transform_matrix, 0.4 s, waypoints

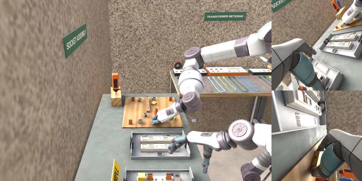R 676 -79 875, 37 -60 -71, 86 50 3, 33, tips 18 20 153, 22 92 155, 9 54 91. L 557 345 971, 32 -4 -95, -84 45 -30, 119, tips 21 14 152, 30 -130 154, 6 -130 154. Base. Camera 698 1068 1592, 9 -91 -41, -100 -9 -1
right matrix: -0.339 0.863 0.374 0.676 0.623 0.504 -0.599 -0.079 -0.706 0.030 -0.708 0.875; gripper: 0.033; thumb: 0.018 0.020 0.153; index: 0.022 0.092 0.155; middle: 0.009 0.054 0.091
left matrix: -0.437 -0.842 0.315 0.557 -0.893 0.449 -0.036 0.345 -0.111 -0.297 -0.948 0.971; gripper: 0.119; thumb: 0.021 0.014 0.152; index: 0.030 -0.130 0.154; middle: 0.006 -0.130 0.154
base: 0.000 0.000 0.000

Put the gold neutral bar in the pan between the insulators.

right matrix: -0.334 0.877 0.345 0.676 0.695 0.476 -0.539 -0.079 -0.637 0.060 -0.768 0.887; gripper: 0.018; thumb: 0.022 0.033 0.152; index: 0.023 0.081 0.153; middle: 0.009 0.054 0.085
left matrix: -0.437 -0.843 0.315 0.557 -0.893 0.449 -0.036 0.345 -0.111 -0.297 -0.949 0.971
base: 0.001 -0.001 0.000
